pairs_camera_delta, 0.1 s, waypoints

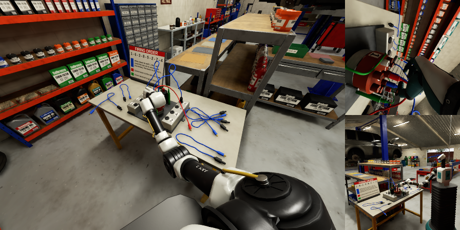R -129 -136 819, 25 -26 94, -96 -22 19, 17, tips 17 24 106, 17 69 108, 6 43 73, -10 41 64, -22 40 57. Base. Head -30 42. Camera 652, 1 -72 -69

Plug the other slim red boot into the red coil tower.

position x=-8 y=+1 z=-36 rotation rx=-0.6 ry=+0.0 rz=-0.2 grip=-1 thumb thumb_x=+0 thumb_y=+0 thumb_z=+0 index index_x=+0 index_y=+0 index_z=+0 middle middle_x=+0 middle_y=+0 middle_z=-1 ring ring_x=+0 ring_y=+0 ring_z=+1 little little_x=+0 little_y=+0 little_z=+0 | base forward=+0 left=+0 turn_left=+0.0 | head pan=+0.2 tilt=+0.1
